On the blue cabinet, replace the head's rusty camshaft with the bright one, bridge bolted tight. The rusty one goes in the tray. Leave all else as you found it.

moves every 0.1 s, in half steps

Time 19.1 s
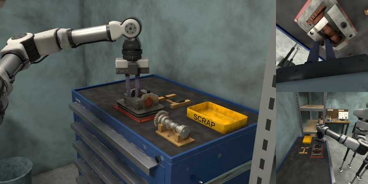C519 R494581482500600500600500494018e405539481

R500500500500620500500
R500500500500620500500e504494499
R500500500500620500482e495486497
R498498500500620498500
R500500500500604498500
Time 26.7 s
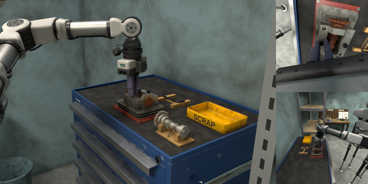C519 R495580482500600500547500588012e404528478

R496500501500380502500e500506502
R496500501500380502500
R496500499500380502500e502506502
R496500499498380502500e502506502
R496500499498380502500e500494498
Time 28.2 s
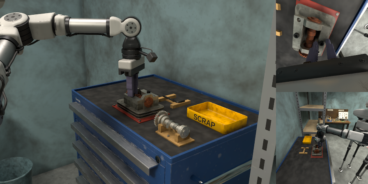C519 R494580482500600500460500408018e404523476

R500500500500568500500e502526511
R500500500500612500500
R500500502500620500500
R500500500500622500500
R500500500500622500500
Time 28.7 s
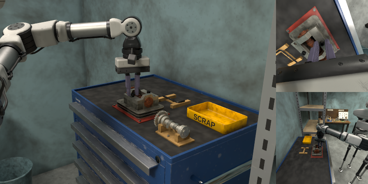C519 R494580482499600500401499488018e404531479

R500500500500622498500
R500500500500620498500
R500502500500620500500
R500500500500622500500
R500500500500622498500e500506502
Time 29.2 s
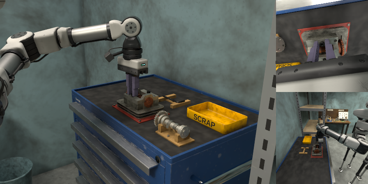C519 R494580482500600500446500584018e405538481

R500500500500620498500
R500500500500620500500
R500500500500620500500e500494498
R500500500500620498500e496488497
R500498500500622498500
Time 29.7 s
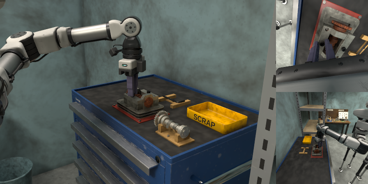C519 R494580482500600500552500585018e405538481

R500500500500622500500e500500500
R500502500500620500500e500492498
R500500500500620500500
R500500500500622500500e500502500
R500502500500622498500e498492498
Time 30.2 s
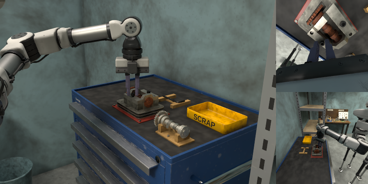C519 R494580482500600500599500490018e405539481

R500500500500620498500
R500498500500620500500e500506502
R500500500500622500482e502492498
R500500500500622500500
R500500500500604500500
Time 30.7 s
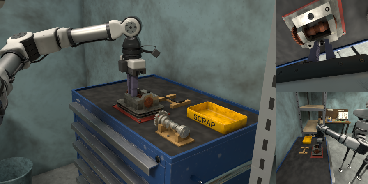C519 R494580482500600500535500406012e405539481

R500500500500522500500
R500500500500432500500
R500500500500386500500
R500500500500378500500
R500500502500380500500
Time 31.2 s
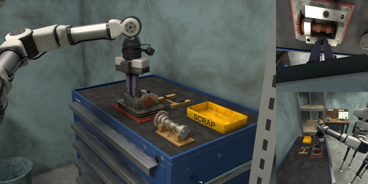C519 R494580482500600500587500451012e405536480

R500502502500380502500
R500502502500378502500e498462487
R500502502500378502500
R498502502500378502500e499486496
R498502502500378502500e500498500
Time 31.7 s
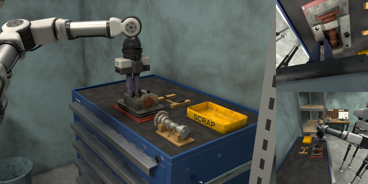C519 R495580482500600500582500557012e404528478

R498502502500380502500
R496502501500380502500e500502500
R496502501500378502500
R496502501498378502500e502506502
R496502501498380502500e502504502
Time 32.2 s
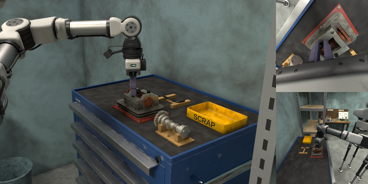C519 R495580482501600500484500599012e404528478

R496502499497380504500e502506502
R496502499497378504500e502502500
R496502499498378502500e500500500
R496502497500380502500e500504502
R496502497500380502500
